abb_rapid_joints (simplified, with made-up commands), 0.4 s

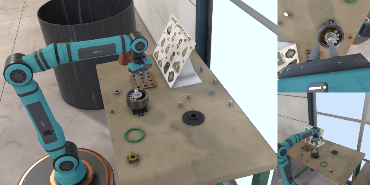R joints -4 -11 105 0 86 -109, 539 33 167, -1 1 -100, -92 -38 0, 30. Base. Camera 344 -1288 1063, 11 80 -59, 98 -20 -10
MoveAbsJ [-3.7,-11.3,105.0,0.4,86.5,-108.7], v10, fine, tool0;
g_MoveTo 30.1;
Set_base [0.0,0.0,0.0];

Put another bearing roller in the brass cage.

MoveAbsJ [0.1,-1.3,99.5,0.2,81.7,-101.2], v300, fine, tool0;
Set_base [-0.1,-0.2,0.0];
